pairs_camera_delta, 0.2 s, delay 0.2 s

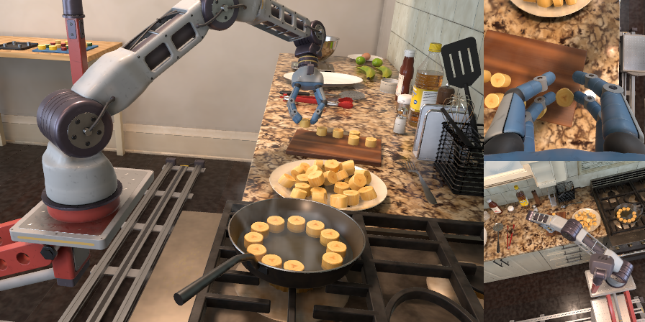R 188 -127 1317, -5 99 -11, -100 -5 2, 25, tips 18 -21 147, 18 20 147, -18 22 147, -18 -22 147. Base. Camera 1398, 3 -92 -40

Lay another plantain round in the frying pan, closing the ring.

position x=+0 y=-3 z=-1 rotation rx=-0.1 ry=+0.0 rz=+0.0 grip=+1 thumb thumb_x=+0 thumb_y=+0 thumb_z=+0 index index_x=+0 index_y=+0 index_z=+0 middle middle_x=+0 middle_y=-2 middle_z=+0 ring ring_x=+0 ring_y=+3 ring_z=+0 | base forward=+0 left=+0 turn_left=+0.0
